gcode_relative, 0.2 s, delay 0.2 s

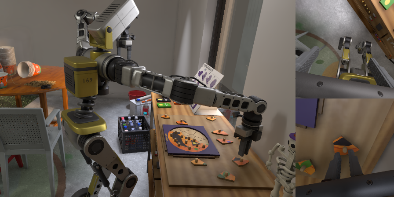R 352 -656 67, 0 0 -100, 99 -12 0, 18. L 288 184 310, 0 0 -100, 0 -100 0, 110. Base. Camera -435 -988 549, 59 73 -34, 79 -61 6

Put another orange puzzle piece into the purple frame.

T1 G91 G1 X0.3 Y-0.2 Z-9.0 A0.1 B-0.1 C0.1 S29.8
